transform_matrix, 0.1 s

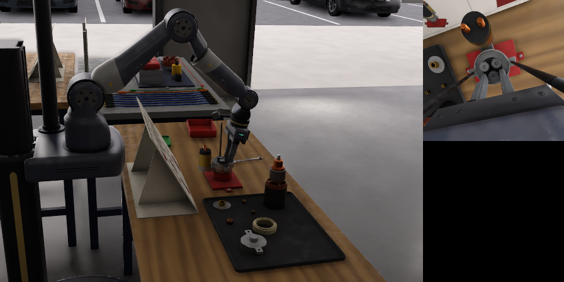R 545 -2 93, -22 1 -98, 2 100 1, 29. Base. Camera 40 -1538 783, 26 90 -36, 97 -26 4
matrix: -0.976 0.021 -0.218 0.545 0.019 1.000 0.010 -0.002 0.218 0.006 -0.976 0.093; gripper: 0.029
base: 0.000 0.000 0.000

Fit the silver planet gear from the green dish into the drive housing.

gripper: 0.034
